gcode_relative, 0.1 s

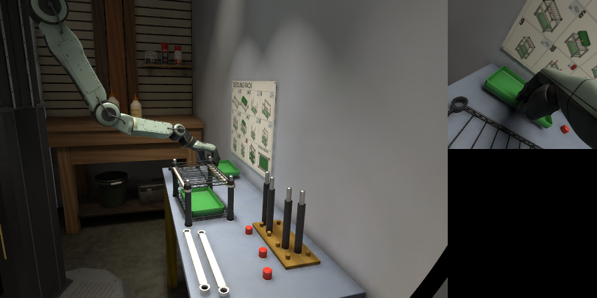R 600 414 42, 25 10 -96, 90 35 27, 0, tips 19 48 148, 30 64 150, 8 64 150, -13 51 67. Base. Camera 803 -1016 476, -9 97 -23, 99 10 2

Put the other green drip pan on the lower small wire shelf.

G91 G1 X0.0 Y-0.2 Z11.1 A0.6 B-0.9 C0.0 S0.0
